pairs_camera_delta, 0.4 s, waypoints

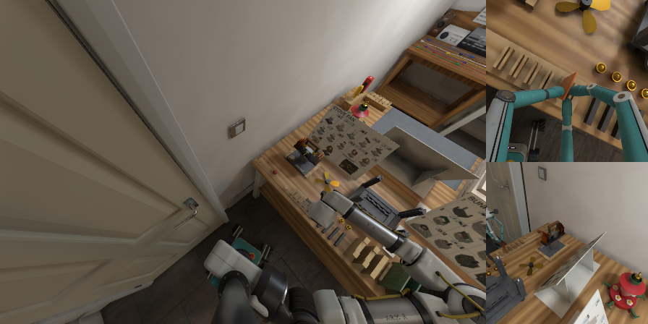R 389 246 875, 32 17 93, 62 70 -35, 10, tips 0 -12 199, 10 5 200, -10 6 200. Base. Camera 996, -1 -47 -88

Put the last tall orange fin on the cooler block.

position x=+0 y=+0 z=-1 rotation rx=-0.2 ry=-0.4 rz=+0.2 grip=-9 thumb thumb_x=+0 thumb_y=+1 thumb_z=+0 index index_x=-3 index_y=-2 index_z=+0 middle middle_x=+7 middle_y=-4 middle_z=+0 | base forward=-1 left=+0 turn_left=+0.0
